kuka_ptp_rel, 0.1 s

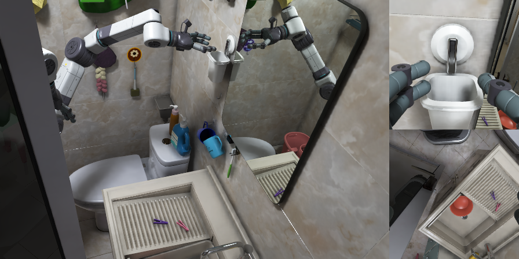R joints 160 5 -81 71 149 -115 -4, 334 63 652, 0 0 -100, 0 100 0, 126, tips 0 -75 146, 12 74 147, -12 74 147. L joints 14 133 15 67 -97 54 -52, 575 689 761, 71 68 -20, 69 -72 0, 50, tips 0 34 146, 12 -33 147, -12 -33 147. Torso joints 222. Camera 965 -462 1348, -25 72 -65, 90 42 12

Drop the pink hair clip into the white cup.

R: PTP_REL {A1 -0.03, A2 -0.07, A3 -0.02, A4 -0.09, A5 -0.04, A6 -0.02, A7 -0.04}
L: PTP_REL {A1 2.68, A2 0.39, A3 -0.47, A4 2.55, A5 -0.05, A6 1.75, A7 0.73}
L: GRIP(52.4)
